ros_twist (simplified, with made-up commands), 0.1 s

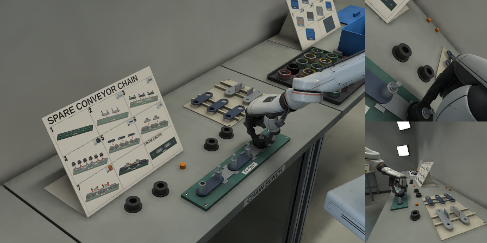R 421 263 50, 10 -18 -98, 96 27 5, 19, tips 21 38 176, 22 93 178, 9 64 88, -15 61 79, -31 59 72. Base. Camera -556 1233 968, 70 -47 -54, -54 -84 3

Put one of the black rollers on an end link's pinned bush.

twist: {linear: {x: 0.002, y: -0.001, z: -0.012}, angular: {x: -0.01, y: 0.04, z: 0.00}}
gripper: {position: 0.005}
thumb: {thumb_x: -0.005, thumb_y: -0.086, thumb_z: 0.025}
index: {index_x: -0.012, index_y: 0.085, index_z: 0.030}
middle: {middle_x: 0.000, middle_y: 0.000, middle_z: 0.000}
ring: {ring_x: 0.000, ring_y: 0.000, ring_z: 0.000}
little: {little_x: 0.000, little_y: 0.000, little_z: 0.000}
cmd_vel: {linear: {x: 0.000, y: 0.000}, angular: {z: 0.00}}
